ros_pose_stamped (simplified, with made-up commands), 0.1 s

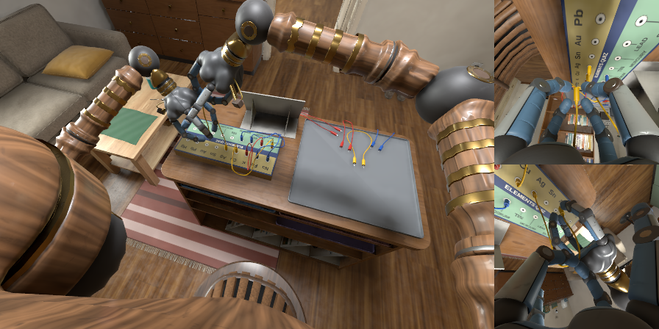R 577 326 291, 0 57 -82, -1 82 57, 0, tips 0 -7 166, 128 0 171, 0 8 163, -128 0 171. L 547 323 158, -7 -60 -80, 66 57 -49, 34, tips 0 26 179, 27 0 179, 0 -28 179, -26 0 179. Base. Camera 104 25 723, 52 17 -83, 31 -95 0
right_pose: {position: {x: 0.5775, y: 0.3265, z: 0.2911}, orientation: {x: 0.004, y: -0.954, z: -0.300, w: 0.000}}
right_gripper: {position: 0.0000}
right_thumb: {thumb_x: 0.0000, thumb_y: -0.0072, thumb_z: 0.1655}
right_index: {index_x: 0.1280, index_y: -0.0002, index_z: 0.1709}
right_middle: {middle_x: 0.0000, middle_y: 0.0079, middle_z: 0.1635}
right_ring: {ring_x: -0.1283, ring_y: 0.0000, ring_z: 0.1708}
left_pose: {position: {x: 0.5471, y: 0.3234, z: 0.1585}, orientation: {x: 0.345, y: 0.883, z: -0.309, w: 0.081}}
left_gripper: {position: 0.0336}
left_thumb: {thumb_x: 0.0000, thumb_y: 0.0256, thumb_z: 0.1789}
left_index: {index_x: 0.0267, index_y: 0.0001, index_z: 0.1788}
left_middle: {middle_x: -0.0002, middle_y: -0.0276, middle_z: 0.1788}
left_ring: {ring_x: -0.0259, ring_y: -0.0001, ring_z: 0.1790}
base: {forward: 0.0000, left: 0.0000, turn_left: 0.000}

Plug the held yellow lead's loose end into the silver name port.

right_pose: {position: {x: 0.5768, y: 0.3270, z: 0.2912}, orientation: {x: 0.004, y: -0.954, z: -0.300, w: 0.000}}
right_thumb: {thumb_x: 0.0000, thumb_y: -0.0013, thumb_z: 0.1606}
right_index: {index_x: 0.1272, index_y: -0.0002, index_z: 0.1716}
right_middle: {middle_x: 0.0000, middle_y: 0.0027, middle_z: 0.1595}
right_ring: {ring_x: -0.1282, ring_y: 0.0000, ring_z: 0.1709}
left_pose: {position: {x: 0.5469, y: 0.3219, z: 0.1585}, orientation: {x: 0.344, y: 0.882, z: -0.311, w: 0.081}}
left_gripper: {position: 0.0247}
left_thumb: {thumb_x: 0.0000, thumb_y: 0.0206, thumb_z: 0.1789}
left_index: {index_x: 0.0217, index_y: 0.0001, index_z: 0.1788}
left_middle: {middle_x: -0.0002, middle_y: -0.0226, middle_z: 0.1788}
left_ring: {ring_x: -0.0209, ring_y: -0.0001, ring_z: 0.1790}
base: {forward: 0.0001, left: 0.0000, turn_left: 0.000}
